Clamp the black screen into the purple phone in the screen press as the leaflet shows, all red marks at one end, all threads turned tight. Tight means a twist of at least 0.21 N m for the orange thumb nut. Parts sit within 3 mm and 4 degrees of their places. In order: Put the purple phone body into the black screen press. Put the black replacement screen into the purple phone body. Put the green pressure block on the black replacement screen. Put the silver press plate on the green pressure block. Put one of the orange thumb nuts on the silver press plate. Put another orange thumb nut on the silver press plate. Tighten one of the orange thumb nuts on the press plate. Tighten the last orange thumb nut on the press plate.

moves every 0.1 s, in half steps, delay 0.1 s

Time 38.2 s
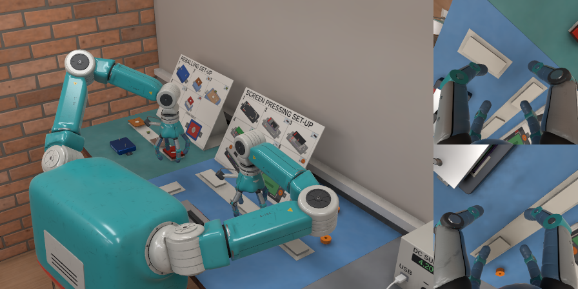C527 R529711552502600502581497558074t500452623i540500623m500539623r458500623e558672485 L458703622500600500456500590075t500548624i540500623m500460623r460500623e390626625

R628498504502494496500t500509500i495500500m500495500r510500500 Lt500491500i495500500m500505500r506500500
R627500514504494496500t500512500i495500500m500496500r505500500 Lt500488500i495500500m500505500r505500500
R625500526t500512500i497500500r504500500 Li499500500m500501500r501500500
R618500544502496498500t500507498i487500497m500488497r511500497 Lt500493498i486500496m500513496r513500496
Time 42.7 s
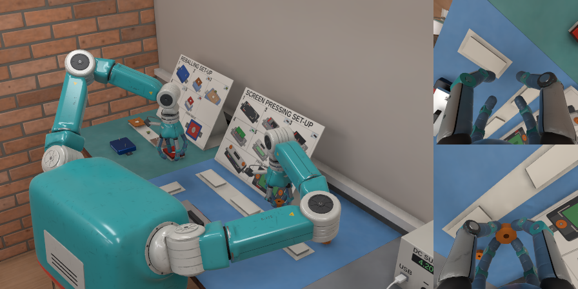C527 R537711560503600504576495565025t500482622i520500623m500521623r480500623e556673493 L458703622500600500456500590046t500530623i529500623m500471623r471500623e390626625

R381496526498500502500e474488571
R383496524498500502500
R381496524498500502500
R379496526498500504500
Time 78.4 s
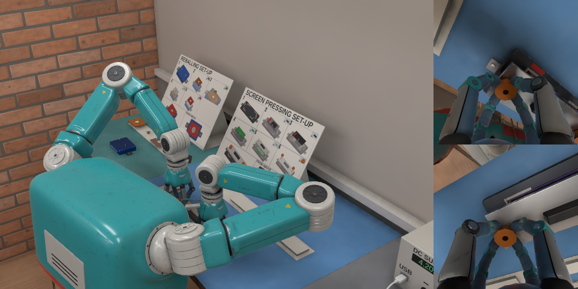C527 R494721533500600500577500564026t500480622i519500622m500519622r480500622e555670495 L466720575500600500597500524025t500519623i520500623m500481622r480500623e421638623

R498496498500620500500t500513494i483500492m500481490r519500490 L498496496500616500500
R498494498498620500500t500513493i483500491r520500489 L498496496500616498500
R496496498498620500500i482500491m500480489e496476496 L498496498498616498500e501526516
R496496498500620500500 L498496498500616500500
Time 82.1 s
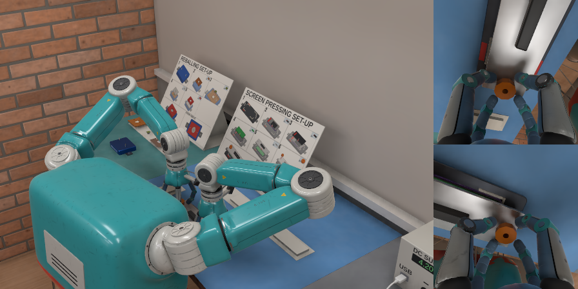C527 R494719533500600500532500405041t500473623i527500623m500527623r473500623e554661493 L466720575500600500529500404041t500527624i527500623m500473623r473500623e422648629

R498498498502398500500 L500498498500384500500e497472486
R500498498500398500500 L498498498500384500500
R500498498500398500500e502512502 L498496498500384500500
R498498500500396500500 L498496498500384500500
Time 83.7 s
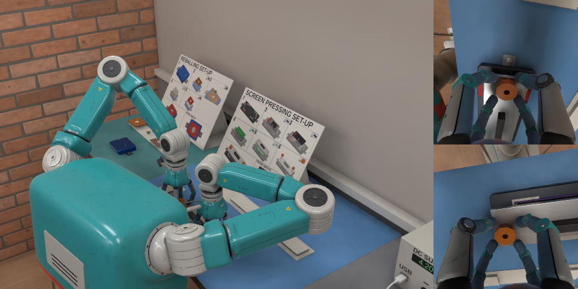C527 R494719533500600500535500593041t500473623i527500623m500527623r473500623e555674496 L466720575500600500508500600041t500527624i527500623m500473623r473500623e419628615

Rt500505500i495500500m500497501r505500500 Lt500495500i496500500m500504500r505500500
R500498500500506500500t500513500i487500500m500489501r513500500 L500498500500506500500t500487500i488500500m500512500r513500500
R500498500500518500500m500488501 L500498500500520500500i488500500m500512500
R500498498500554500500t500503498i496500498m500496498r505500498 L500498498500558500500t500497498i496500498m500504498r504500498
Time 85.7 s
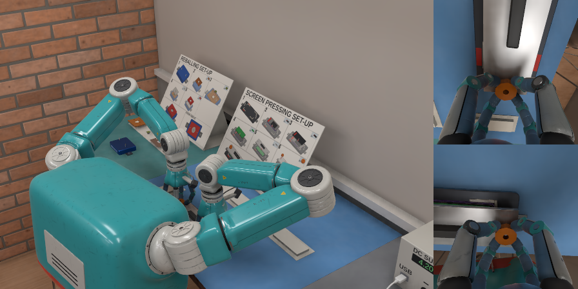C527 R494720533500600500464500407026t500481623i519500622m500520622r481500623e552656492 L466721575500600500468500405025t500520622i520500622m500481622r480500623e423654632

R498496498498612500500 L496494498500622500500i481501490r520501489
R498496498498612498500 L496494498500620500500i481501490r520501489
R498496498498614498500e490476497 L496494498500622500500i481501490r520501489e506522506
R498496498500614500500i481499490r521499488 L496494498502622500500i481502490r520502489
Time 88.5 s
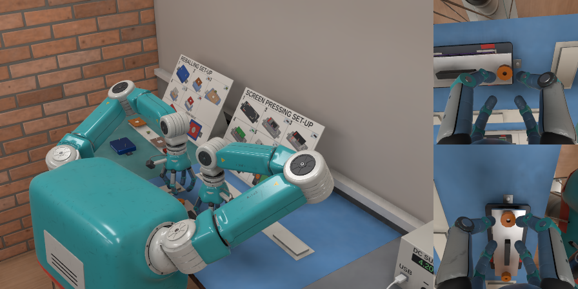C527 R497702534500600500402500520057t500465623i534500623m500535623r466500623e548643483 L468702578500600499404500527057t500536623i534500623m500465623r465500623e421653632

R536438508t500494500 L523438529i507500500r493500500
R528466505 L517466523
R512486503 L507486510
hold
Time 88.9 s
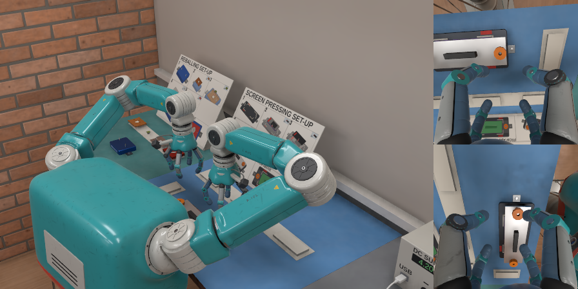C527 R503694535499600500402499520069t500459623i541500623m500541623r459500623e548642479 L472694582500600500404500527069t500541623i541500623m500459623r459500623e420650632

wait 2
R500498498
hold
L500500498
hold
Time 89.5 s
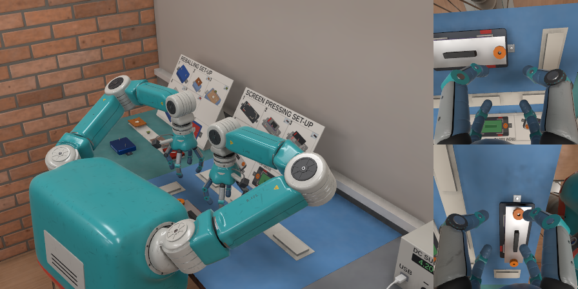C527 R503694535500600500402500520069t500459623i541500623m500541623r459500623e548642479 L472694582500600500404500527069t500542623i541500623m500459623r459500623e420650632

hold
hold
hold
hold
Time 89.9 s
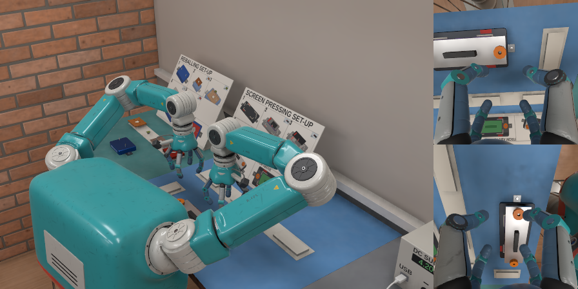C527 R503694535500600500402500520069t500459623i541500623m500541623r459500623e548642479 L472694582500600500404500527069t500542623i541500623m500459623r459500623e420650631

hold
hold
hold
hold
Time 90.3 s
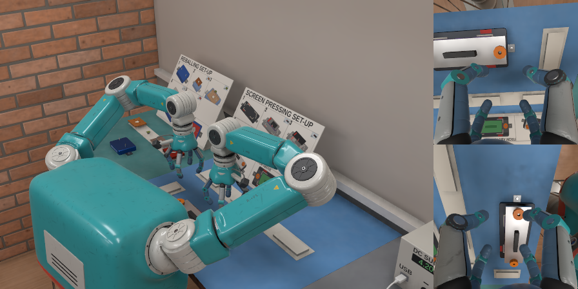C527 R503694535500600500402500520069t500459623i541500623m500541623r459500623e548642479 L472694582500600500404500527069t500542623i541500623m500459623r459500623e420650631

done
